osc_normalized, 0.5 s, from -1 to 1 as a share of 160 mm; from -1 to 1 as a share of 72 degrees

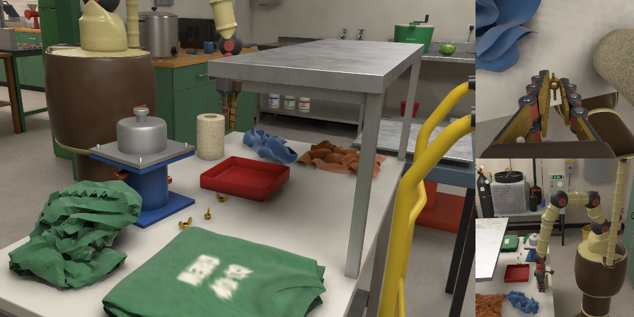R 436 206 87, -1 -1 -100, -5 -100 1, 14. Camera 1329 -1020 483, -54 78 -33, 82 57 3

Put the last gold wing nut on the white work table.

[0.000, 0.003, -0.343, -0.002, -0.001, 0.038, 0.58]
